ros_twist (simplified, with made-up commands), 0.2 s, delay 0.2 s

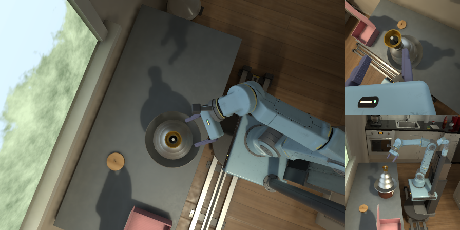R 457 71 1208, 61 53 -59, 65 -76 -1, 72. Base. Camera 492 143 1950, 3 -10 -99, -94 -33 0

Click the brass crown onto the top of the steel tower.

twist: {linear: {x: -0.003, y: -0.003, z: 0.003}, angular: {x: 0.00, y: 0.00, z: 0.00}}
gripper: {position: 0.072}
cmd_vel: {linear: {x: 0.000, y: 0.000}, angular: {z: 0.00}}
